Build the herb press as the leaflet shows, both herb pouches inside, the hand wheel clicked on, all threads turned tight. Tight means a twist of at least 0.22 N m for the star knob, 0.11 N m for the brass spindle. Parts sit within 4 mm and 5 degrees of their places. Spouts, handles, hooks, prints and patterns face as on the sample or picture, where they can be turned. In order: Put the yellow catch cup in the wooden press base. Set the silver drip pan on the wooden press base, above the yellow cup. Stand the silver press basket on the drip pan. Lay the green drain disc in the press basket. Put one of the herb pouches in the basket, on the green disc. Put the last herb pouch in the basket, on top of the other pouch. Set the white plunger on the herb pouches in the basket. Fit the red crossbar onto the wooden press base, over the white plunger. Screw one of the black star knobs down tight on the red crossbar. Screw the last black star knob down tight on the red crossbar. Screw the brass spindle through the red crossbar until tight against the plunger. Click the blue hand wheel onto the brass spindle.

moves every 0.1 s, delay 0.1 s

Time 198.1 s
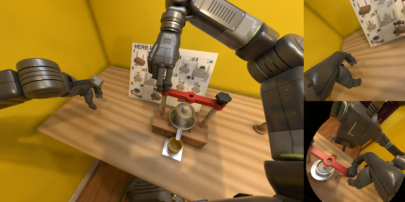C549 R509555315500600500467500406044t515517624i524576625m507577626r490540566l479539560e577533308 L439585320500600500508500400051t515487625i524420626m507420625r490460566l478460560e369543261 E495545

hold
Rt500505500i500496500m500495500
R500499499500501500500i500495500m500494500
Rt500505500i500495500m500494500
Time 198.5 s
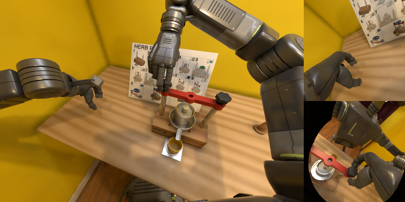C549 R509555315500600500467500406039t515520624i524574625m507574626r490540566l479539560e577533308 L439585320500600500508500400051t515487625i524420626m507420625r490460566l478460560e369544261 E495545

Rt500504500i500495500m500494500
R501499499500501500500t500504500i500495500m500497500
Rt500502500i499499500m500498499
R502500499501509500500t501511498i499496499m499494498r500500499l500501498
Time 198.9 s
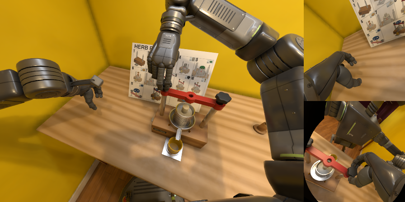C549 R509555315500600500466500406032t515523625i524570626m507570626r490540566l479539560e577533308 L439585320500600500508500400051t515487625i524420626m507420625r490460566l478460560e369544261 E495545

R502500499501529500500t502519495i498492498m499490496r500500497l501500497
R502499499500546500500t502523493i499489497m499488496l501500497e539497483
R502499499500553501500r500500497l501501497
R501499499500555501500t502523493i499487497m500487496r500500497l501501497
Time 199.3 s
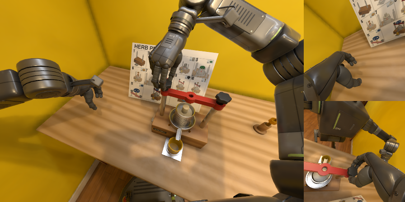C549 R509555315501600500429501430029t515525624i524570625m506569625r490540563l479539557e586533304 L439585320500600500508500400051t515487625i524420626m507420625r490460566l478460560e369544261 E495545

R501499499500555500500r500500497e540488471
R501499499500555500500i498488497r500500497l500500498
R500500499501555500500
R500500499501555500500r500501497l500500498e516473474
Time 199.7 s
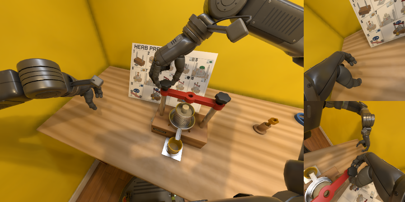C549 R509555315501600500400501501029t514525624i525569625m506569626r491540560l479540554e601528294 L438585320500600500508500400051t515487625i524420626m507420625r490460566l478460560e369544261 E495545

R500500499500554500500
R500500499500553500500
R500500499500552500500t503523493r499501499l500501499
R500500499500553500500
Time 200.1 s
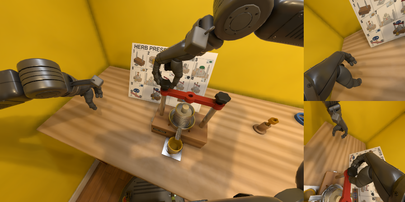C549 R509555315501600500427501569029t514525624i524569625m506569626r491541557l479540552e604517285 L438585320500600500508500400051t515487625i524420626m507420625r490460566l478460560e369544261 E495545

R500500500500555500500e464458497
R500500500500556500500t504523493m500488496r500501499l500501499
R500500500500556500500
R500500500500555499500e445467500
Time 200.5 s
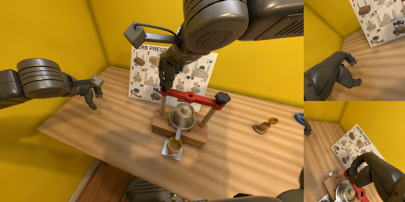C549 R509555315500600500496500600029t514524624i524569625m506568625r490542556l478541551e592501284 L439585320500600500508500400051t515487625i524420626m507420625r490460566l478460560e369544261 E495545

R500500500500555499500
R500499500500555500500
R500499500500556500500e450487502
R501500501499556500500
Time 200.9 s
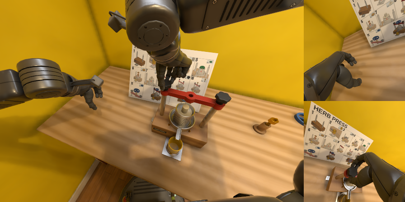C549 R509555315500600500567500574029t514524624i524568625m507568626r490542556l478542551e571490284 L439585320500600500508500400051t515487625i524420626m507420625r490460566l478460560e370544261 E495545

R501500501499556500500
R501499501499550500500e468501504
R500499500500531500500
R501499500500513500500
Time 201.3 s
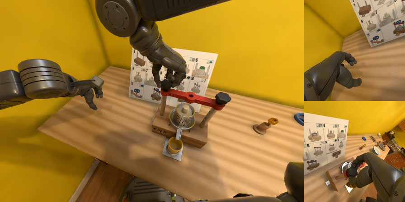C549 R509556315500600500599500511029t513524624i524568625m507568626r490542556l478542551e555489285 L439585320500600500508500400051t515487625i524420626m507420625r490460566l478460560e370544261 E495545

R501499500t507524493r500501500
hold
Rt505517496i498493498m499492497
Rt501505499i500498499m500498499
